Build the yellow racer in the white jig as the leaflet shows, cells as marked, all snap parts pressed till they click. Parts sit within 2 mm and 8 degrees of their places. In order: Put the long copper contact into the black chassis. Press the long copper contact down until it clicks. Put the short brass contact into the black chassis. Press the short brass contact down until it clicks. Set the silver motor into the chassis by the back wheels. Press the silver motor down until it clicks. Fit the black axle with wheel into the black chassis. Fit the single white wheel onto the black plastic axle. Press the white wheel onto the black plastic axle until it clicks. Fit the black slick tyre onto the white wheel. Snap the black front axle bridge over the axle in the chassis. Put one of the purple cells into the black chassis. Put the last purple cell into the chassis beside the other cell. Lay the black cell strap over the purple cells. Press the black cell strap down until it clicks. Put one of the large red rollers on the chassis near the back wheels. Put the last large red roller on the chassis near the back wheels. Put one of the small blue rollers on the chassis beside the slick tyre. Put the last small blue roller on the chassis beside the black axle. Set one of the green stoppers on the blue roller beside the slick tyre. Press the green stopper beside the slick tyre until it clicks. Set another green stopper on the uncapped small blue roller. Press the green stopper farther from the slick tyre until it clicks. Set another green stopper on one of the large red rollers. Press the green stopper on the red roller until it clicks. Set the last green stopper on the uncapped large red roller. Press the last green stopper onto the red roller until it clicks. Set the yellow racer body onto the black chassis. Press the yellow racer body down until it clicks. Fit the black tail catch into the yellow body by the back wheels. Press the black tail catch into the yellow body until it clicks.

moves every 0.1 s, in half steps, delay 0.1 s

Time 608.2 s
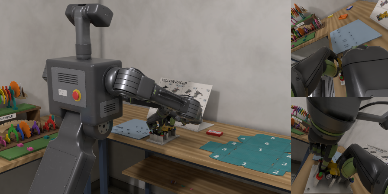C513 R521642696447575538456437564000t521544580i517547624m506544575r490540566l477539559e542592598 L513649688515596523584499446000t513463623i517442625m507455563r489457556l478458551e453590668

R496506497
R496504500
R495502503
R496502502
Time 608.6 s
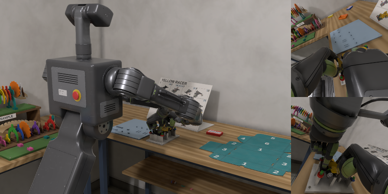C513 R520643696446575538456437563000t521544580i517547624m506544575r490540566l477539559e541593599 L513649688515596523584499446000t513463623i517442625m507455563r489457556l478458551e453590668

R497504499
hold
R497498499 L497498499500500500500
hold
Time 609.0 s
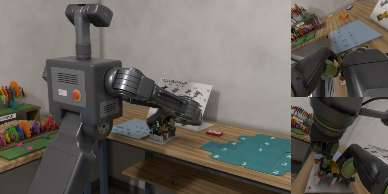C513 R520644696446575538456436563000t521544580i517548625m506544575r490540566l477539559e540594599 L513649688515596523584499446000t513463623i517442625m507455563r489457556l478458551e453590668

hold
R497498499
hold
hold
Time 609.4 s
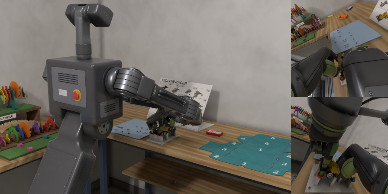C513 R520644696446575538456437563000t521544580i517548624m506544575r490540566l477539559e541593599 L513649688516596523584500445000t513463623i517442625m507455563r489457556l478458551e453590668

R496496500
hold
R495496503
R493496504
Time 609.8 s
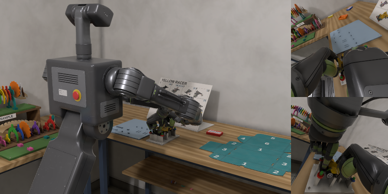C513 R520644696446575538456437563000t521544580i517547624m506544575r490540566l477539559e541593599 L513649688516596523584500445000t513463623i517442625m507455563r489457556l478458551e453590668

Ri500502501
R496498500
hold
hold
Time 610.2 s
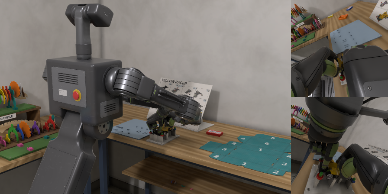C513 R520643697446575538456437563000t521544580i517548625m506544575r490540566l477539559e541593599 L513649688516596523584500445000t513463623i517442625m507455563r489457556l478458551e453590668

hold
R497504499
R497508499
R497512499i499499500
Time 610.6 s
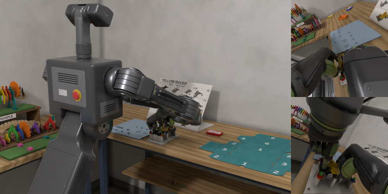C513 R520644697446575538456436563000t521544580i517549625m506544575r490540566l477539559e540593600 L513649688516596523584500445000t513463623i517442625m507455563r489457556l478458551e453590668

R496516500
R497520499
R497526499i500498499 L498498501
R497530499i500497499
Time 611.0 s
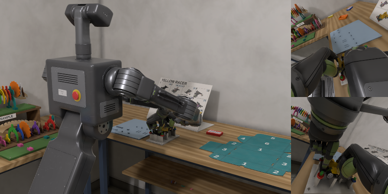C513 R519644697445574539456435563000t521544580i517550625m506544575r490540566l477539559e539594601 L513649688516596523584500445000t513463623i517442625m507455563r489457556l478458551e453590668

R497534499
R497536499i500497499
R497536499i500495499
R497536499
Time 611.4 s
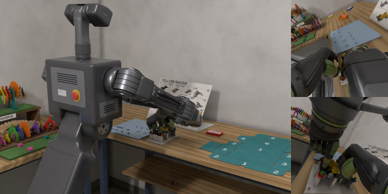C513 R519645697445574539457435562000t521544580i517551626m506544575r490540566l477539559e538595602 L513649688516596523584500445000t514463623i517442625m507455563r489457556l478458551e453590667

Ri501493498
Ri501491497
hold
hold
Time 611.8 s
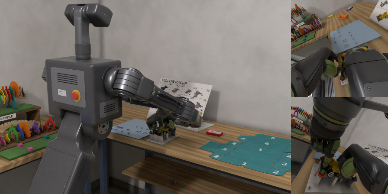C513 R519647697445574539456435562000t521544580i516557627m506544575r490540566l477539559e537595602 L513649688515596523584500445000t513463623i517442625m507455563r489457556l478458551e453590667

R503520494i502485495
R503524494i503484495
R503528494i503482494
R503530494i503481494 L496496502
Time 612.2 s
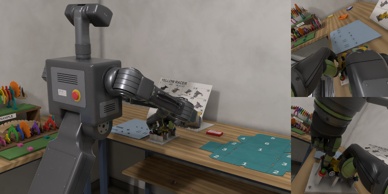C513 R519647697445574539456435562000t521544580i516558627m506544575r490540566l477539559e536596603 L513649688516596523584500445000t513463623i517442625m507455563r489457556l478458551e453590667

R502534495i503479493
R503536494i504478492 L498494501
Ri504478492
R503538492i504476491 L498492501
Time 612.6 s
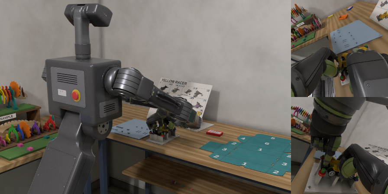C513 R519647698444573539457434561000t521544580i516557627m506544575r490540566l477539559e535596604 L513649688515596523584500445000t513463623i517443625m507455563r489457556l478458551e453590667

Rt499500500i505475490
Ri505474490 L498492501t505472486i504524486
Ri505473489 L499494503t507475487i505524486
R504540491i506472488
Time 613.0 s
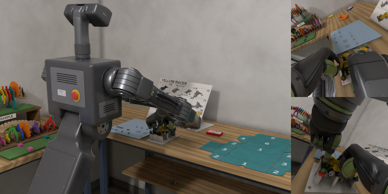C513 R519647698444573539457434561000t521545580i516557627m506544575r490540566l477539559e535597605 L512648687516596523584499446000t512456621i518449622m507455563r489457556l478458551e453590668

Ri506471488 L501498502t507476488
Rt500499501i506470487 L501498502
Ri506469486 Li505525486
Rt501499501i507468486 Lt508475487
Ri507467485
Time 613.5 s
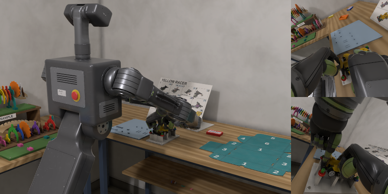C513 R519647698444573540457434561000t520544580i516556627m506544575r490540566l477539559e534597605 L512647687516596523584499446000t511456621i517449623m507455563r489457556l478458551e453589668

Li505525485
Ri506470487
Ri506470486 Lt508475487
hold
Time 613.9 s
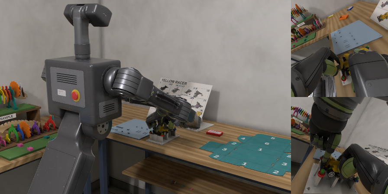C513 R518647698444573540457434561000t521544581i516554626m506544575r490540566l477539559e534597605 L512647687516596523584499446000t511455621i517450623m507455563r489457556l478458551e453589668

Lt506483492i504517491m500499498r500499498l500499498
Lt505492496i502510496m500499497
Ri506469485 Lt505496498i502505498m500500498
Rt500501500 L501500497t504500499i502501500m500501502r500501502l500501501
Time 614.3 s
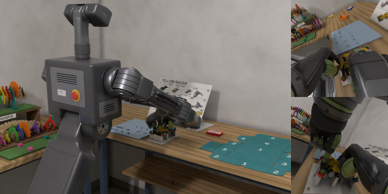C513 R518647698444573540457434561000t521544581i516554626m506544575r490540566l477539559e534597605 L512647687516596523584499446000t512457621i517449623m507454561r490456554l477457549e453589668

L499500494t502507501i500493502m499500507r500502504l501501504
Ri507469485 L499498494495506496500t501511502i499489503m499501508r500503508l502504510
L502496495492510493500t501510502i499489503m499501510
Ri507469484 L502496495491510491500i498494501m500501508
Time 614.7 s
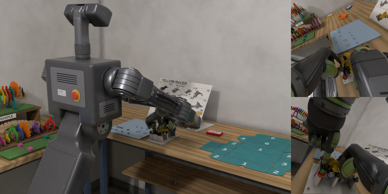C513 R518647698444573540457434561000t521545581i516554626m506544575r490540566l477539559e534597605 L512647686518596520582496443002t514465623i518441626m506455568r490459560l479460555e452590670

Ri507468484 L502500495492508489500t500502501r500500502
L502504495491506487500i499501499m500500502r500500502e474500527
Ri507469485 L503504496490506485500t500499501r500500502
Ri507469484 L504504498491504487500i499501500r500500502e475498525
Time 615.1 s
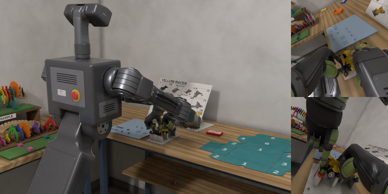C513 R518647698444573540457434561000t521545581i516554626m506544575r490540566l477539559e534597605 L513647684528595512578485439007t514469624i516438626m506456574r490460564l479461559e447591675

Ri507468484 L503508496494502492500t501499500i499500500r500500502
L505508497t501499500
hold
L504504500
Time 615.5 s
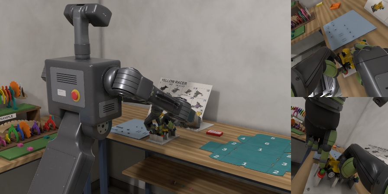C513 R518647698444573540457434561000t521545581i516553626m506544575r490540566l477539559e534597605 L513648683533594508576479439006t515468624i516438626m506456574r490460566l479461559e444591678

L504504503
L504504503
L505502504
Ri507468483 L503500501
